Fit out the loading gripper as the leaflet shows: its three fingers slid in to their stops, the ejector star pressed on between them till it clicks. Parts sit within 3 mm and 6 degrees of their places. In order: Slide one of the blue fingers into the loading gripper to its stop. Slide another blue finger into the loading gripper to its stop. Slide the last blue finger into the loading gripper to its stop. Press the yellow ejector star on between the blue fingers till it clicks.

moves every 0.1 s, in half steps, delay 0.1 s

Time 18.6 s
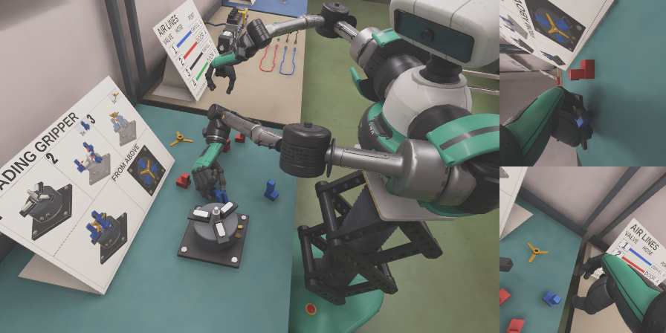C544 R485622465500600500405500532041t515519624i524575625m506575625r490540566l479539560e574572512 L487654376545571445577501564016t515475624i516432625m506457574r490460566l479461559e534589356

hold
Lt500497500i500504500
Lt500497500i500504500
Li500504500
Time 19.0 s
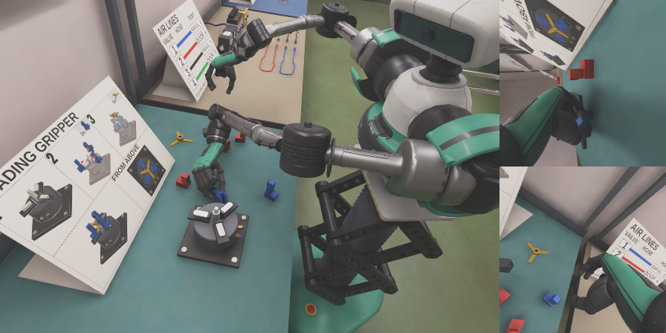C544 R485622465500600500405500532041t515519624i524575625m506575625r490540566l479539560e574572512 L487654376545571445577501564011t515472624i516436625m506457574r490460566l479461559e534589357

Lt500497500i500504500
Lt500497500i500504500
Lt499497500i500505500
L500496500t500497500i499500500
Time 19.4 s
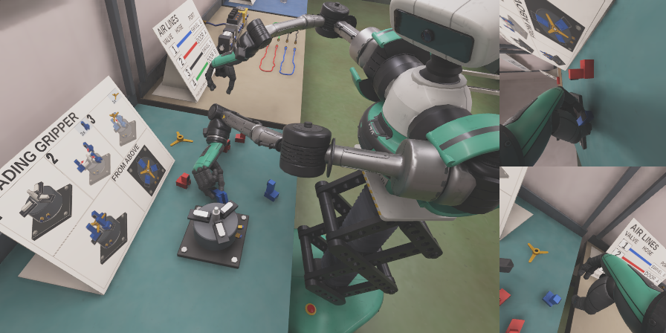C544 R485622465500600500405500532041t515519624i524575625m506575625r490540566l479539560e574572512 L487654376545571445577501564006t516469624i516440626m506457574r490460566l479461559e534589357

L500474500503500501500t500494499i501507498r500500499
L500456500504500505500t501487496i502514495m500500497r500500497l500500498
L501460504510498515500t502482493i504520491
L503474507516496524500t502482493i504519492m500500497r500500497l501500497
